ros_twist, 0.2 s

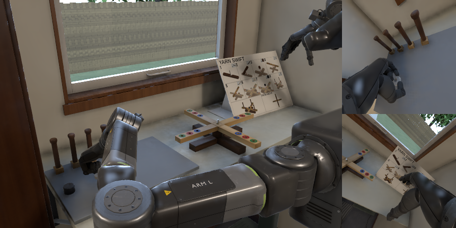R 437 -309 1184, 0 0 -100, 100 8 0, 96, tips 15 -12 123, 21 106 124, 4 106 125, -13 107 122, -28 104 102. L 473 476 917, 0 0 -100, -82 -57 0, 9, tips 18 -30 106, 18 -63 108, 6 -44 65, -10 -41 58, -22 -41 53. Base. Camera -246 672 1406, 79 -48 -37, -52 -85 -1

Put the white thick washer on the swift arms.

right_twist: {linear: {x: 0.000, y: -0.002, z: -0.001}, angular: {x: 0.00, y: 0.00, z: 0.00}}
right_gripper: {position: 0.096}
right_thumb: {thumb_x: 0.000, thumb_y: 0.000, thumb_z: 0.000}
right_index: {index_x: 0.000, index_y: 0.000, index_z: 0.000}
right_middle: {middle_x: 0.000, middle_y: 0.000, middle_z: 0.000}
right_ring: {ring_x: 0.000, ring_y: 0.000, ring_z: 0.000}
right_little: {little_x: 0.000, little_y: 0.000, little_z: 0.000}
left_twist: {linear: {x: 0.026, y: -0.229, z: 0.038}, angular: {x: 0.00, y: 0.00, z: 0.00}}
left_gripper: {position: 0.007}
left_thumb: {thumb_x: 0.000, thumb_y: 0.000, thumb_z: 0.000}
left_index: {index_x: 0.000, index_y: 0.000, index_z: 0.000}
left_middle: {middle_x: 0.000, middle_y: -0.001, middle_z: 0.005}
left_ring: {ring_x: 0.000, ring_y: 0.000, ring_z: 0.000}
left_little: {little_x: -0.001, little_y: 0.000, little_z: 0.006}
cmd_vel: {linear: {x: 0.000, y: 0.000}, angular: {z: 0.00}}
